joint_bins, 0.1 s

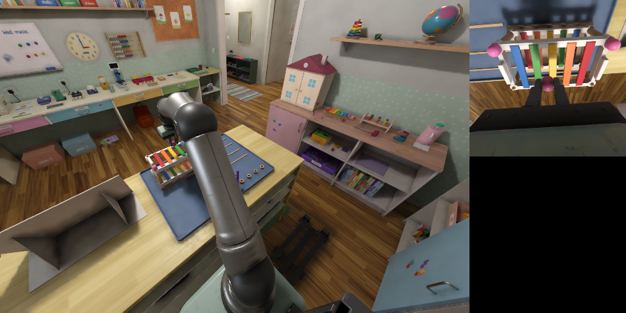R joints 14 38 4 73 1 53 -11, 703 -118 233, 28 0 -96, 0 100 0, 21. Torso joints 564. Base. Camera -5 94 733, 55 -50 -67, -67 -74 0

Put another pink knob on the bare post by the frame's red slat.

120 134 127 115 126 134 135 0 128 128 128 128
